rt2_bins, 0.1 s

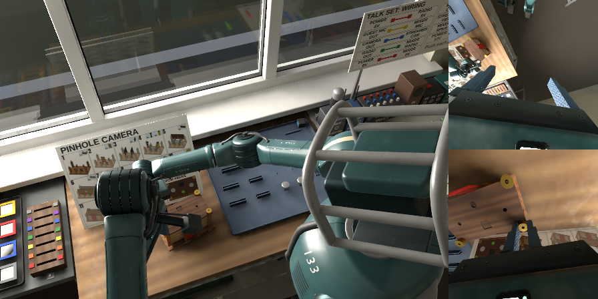R 592 -181 102, -1 0 -100, 73 68 -1, 17. L 390 146 567, 0 0 -100, 0 100 0, 110. Base. Camera 171 393 1226, 19 -60 -77, -96 -28 -2

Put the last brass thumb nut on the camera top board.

0 128 128 128 128 128 86 255 128 128 128 128 128 128 0 128 128 128
